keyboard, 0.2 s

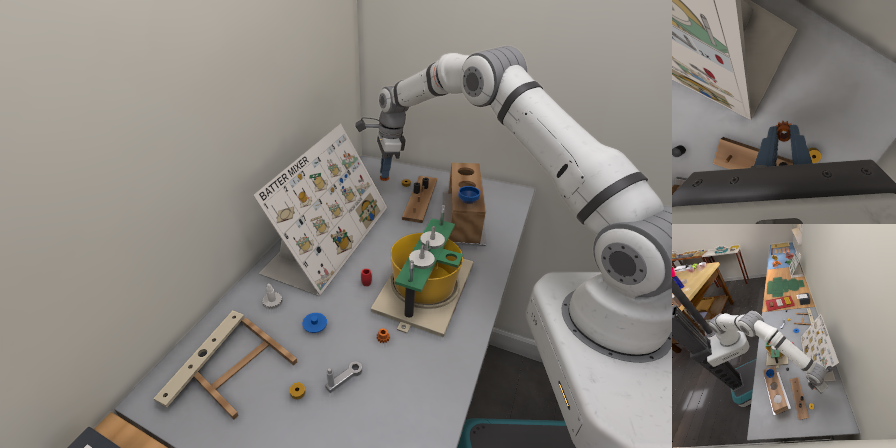R 104 650 1120, -12 99 0, -9 -1 100, 16. Base. Camera 741, -4 60 80, 100 7 0

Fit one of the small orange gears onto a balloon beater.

> d22 r29 s42 q8 x16
